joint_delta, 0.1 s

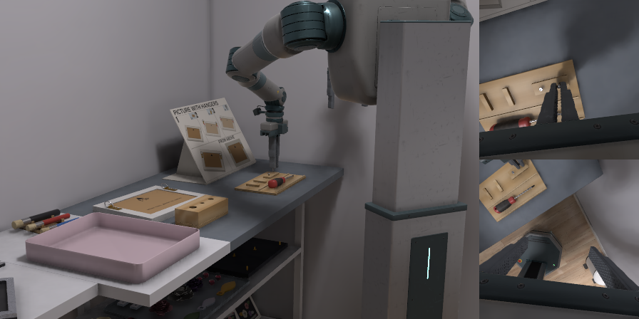R joints 127 27 -143 125 104 -46 77, 490 -182 296, 0 0 -100, 0 -100 0, 128. L joints 75 2 -108 52 -91 66 -95, 701 -2 50, 0 0 -100, 55 -84 0, 7. Torso joints 872. Base. Camera -1403 1071 580, 89 -40 -21, -40 -91 0

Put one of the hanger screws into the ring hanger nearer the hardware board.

R500499500500500500501500 L536561502600500514533493 B500500500
